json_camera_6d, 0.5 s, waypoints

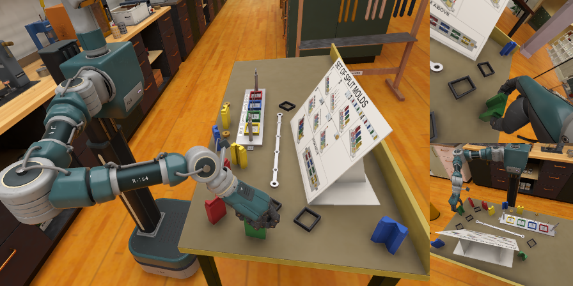R 103 193 629, 15 77 62, 94 9 -32, 50, tips 15 14 124, 24 79 126, 6 79 125, -10 40 66, -21 39 59. Base. Camera 1481, -14 -77 -62
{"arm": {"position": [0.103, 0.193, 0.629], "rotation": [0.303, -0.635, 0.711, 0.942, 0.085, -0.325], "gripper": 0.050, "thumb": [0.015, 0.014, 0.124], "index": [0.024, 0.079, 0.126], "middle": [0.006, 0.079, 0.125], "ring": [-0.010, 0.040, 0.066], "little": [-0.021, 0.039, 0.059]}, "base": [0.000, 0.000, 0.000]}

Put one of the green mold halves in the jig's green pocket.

{"arm": {"position": [0.101, 0.182, 0.621], "rotation": [0.303, -0.635, 0.711, 0.942, 0.086, -0.325], "gripper": 0.034, "thumb": [0.017, 0.041, 0.119], "index": [0.022, 0.064, 0.123], "middle": [0.005, 0.064, 0.122], "ring": [-0.010, 0.040, 0.061], "little": [-0.020, 0.039, 0.054]}, "base": [0.000, 0.000, 0.000]}
